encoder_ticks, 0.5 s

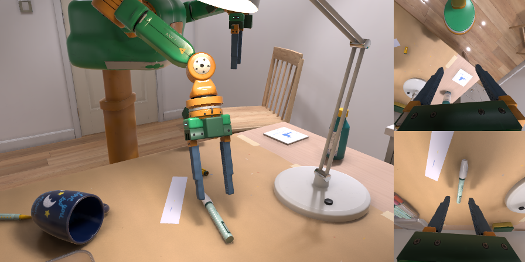R joints -46 110 9 88 79 -45 78, 356 -482 65, 21 -34 -92, 83 55 -2, 46. L joints 102 1 -78 82 -80 104 -96, 328 -32 227, 0 0 -100, 0 100 0, 80. Torso joints 746. Camera 446 -963 381, -23 90 -37, 97 25 0
1524,3295,2152,3053,2947,1537,2931,46,3210,2054,1163,2979,1143,3227,955,80,746

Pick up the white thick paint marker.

1510,3298,2155,3054,2934,1546,2960,46,3210,2054,1163,2978,1143,3227,954,80,746
